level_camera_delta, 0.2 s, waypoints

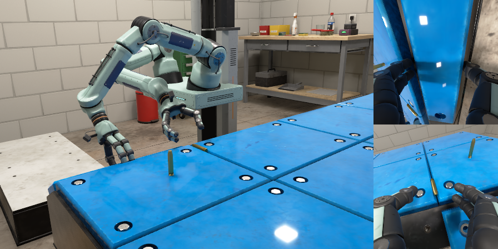R -10 380 1237, 44 45 -77, -90 23 -38, 85, tips 0 -55 177, 15 53 179, -15 53 179. L -252 475 1138, 44 78 -44, -46 62 64, 114, tips 0 71 176, 15 -66 178, -15 -65 178. Camera 483, -1 28 96, 100 3 0

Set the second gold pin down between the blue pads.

R477510517523514481520t500489500i500512500m500512500 L497502502500500500484t500492501i500501500m500500500
